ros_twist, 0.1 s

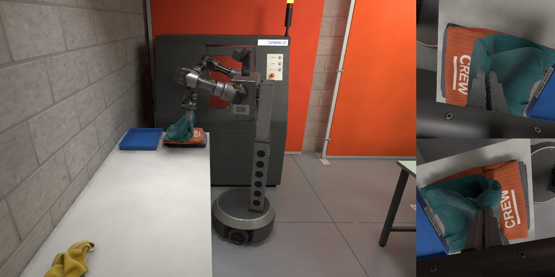R 505 -75 261, 0 0 -100, -97 -24 -1, 2. L 452 123 241, 0 0 -100, 97 25 0, 4. Base. Camera -196 2080 934, 23 -89 -39, -97 -25 1

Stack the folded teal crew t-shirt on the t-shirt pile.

right_twist: {linear: {x: -0.023, y: -0.013, z: -0.058}, angular: {x: -0.01, y: 0.08, z: 0.09}}
right_gripper: {position: 0.000}
left_twist: {linear: {x: -0.021, y: -0.004, z: -0.045}, angular: {x: 0.00, y: 0.00, z: 0.00}}
left_gripper: {position: 0.000}
cmd_vel: {linear: {x: 0.000, y: 0.000}, angular: {z: 0.00}}
